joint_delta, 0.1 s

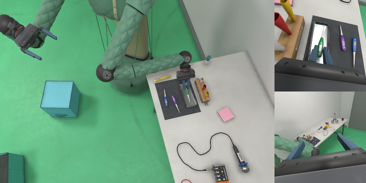R joints 42 25 -13 127 -86 78 -14, 629 -66 569, 10 96 -25, 100 -10 1, 110. L joints 59 -16 122 134 2 -92 82, 357 597 38, 59 35 -73, 51 -86 0, 18. Torso joints 790. Camera 983 554 1377, -34 -18 -92, -36 93 -5

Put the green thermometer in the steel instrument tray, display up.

L498500502496504503499482
